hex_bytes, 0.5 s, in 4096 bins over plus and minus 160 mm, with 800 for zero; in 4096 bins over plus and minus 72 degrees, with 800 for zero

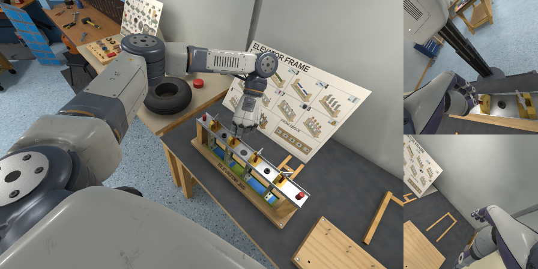R 580 144 -53, 0 100 0, 56 0 83, 96, tips 15 -12 123, 21 106 124, 4 106 125, -13 107 122, -28 104 102. L 121 474 380, 0 100 0, 35 0 94, 0, tips 19 -40 124, 24 -56 126, 5 -48 123, -10 -43 56, -22 -41 51. Base. Camera 701, 0 79 62, 100 0 0

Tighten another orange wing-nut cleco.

80080080080080080000080080080080080080080080080080080080080080080080280480C8037FA70CFFF82C9CD92C8566C88A680479483F800800800800800800800800800
